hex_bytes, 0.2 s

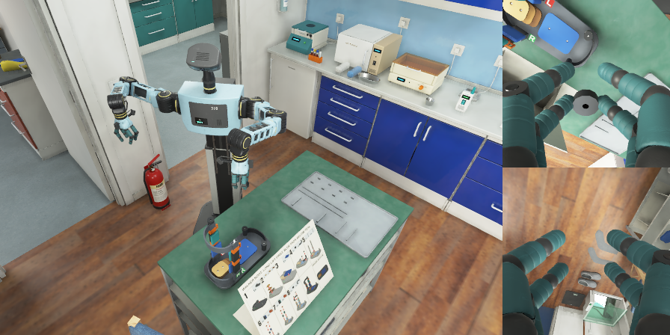R -639 1021 1354, 0 100 0, 92 0 -40, 37, tips 19 -27 132, 19 27 131, -19 27 131, -19 -27 131. L -46 935 941, 0 100 0, 14 0 99, 20, tips 19 18 131, 19 -18 131, -19 -19 131, -19 18 131. Base. Camera 1314, 0 67 74, 100 1 0

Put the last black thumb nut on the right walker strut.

8018057FE800800800AAC8008008008008008008008008008008008007FA7FF801800800800D0980080080080080080080080080080080D80B8B37A7820
